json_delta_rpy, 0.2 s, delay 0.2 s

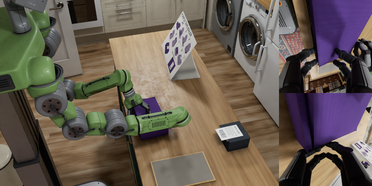R 611 10 927, 6 67 -74, 0 74 67, 0, tips 18 -7 146, 18 6 146, -18 7 146, -18 -6 146. L 457 15 970, 27 -37 -89, 96 1 29, 46, tips 18 30 147, 18 -32 147, -18 -30 147, -18 30 147. Base. Camera 210 -1060 2112, 17 74 -66, 96 -27 -5

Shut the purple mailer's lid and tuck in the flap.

{"right": {"position": {"x": 0.4, "y": 0.0, "z": -0.3}}, "left": {"position": {"x": -0.3, "y": 0.0, "z": -3.9}, "rotation": {"roll": -0.2, "pitch": 6.6, "yaw": -0.2}, "grip": 0.28}}
